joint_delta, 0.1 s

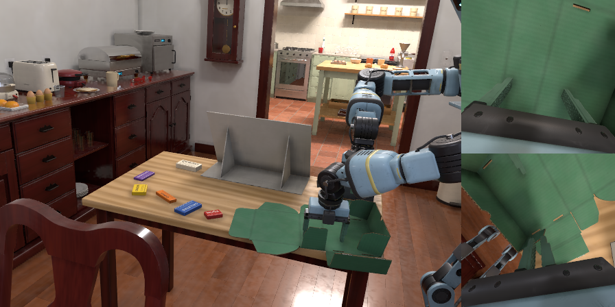R joints 105 20 -108 97 83 -67 17, 447 -44 111, 0 7 -100, 89 -46 -3, 12. L joints 92 15 -104 57 96 -59 -57, 568 96 16, -2 -20 -98, -99 11 0, 99. Torso joints 459. Base. Camera 846 1183 619, 1 -95 -32, -100 -3 5

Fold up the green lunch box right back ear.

R503509503419527468596503 L488492500480503505487501 T499 B500500500
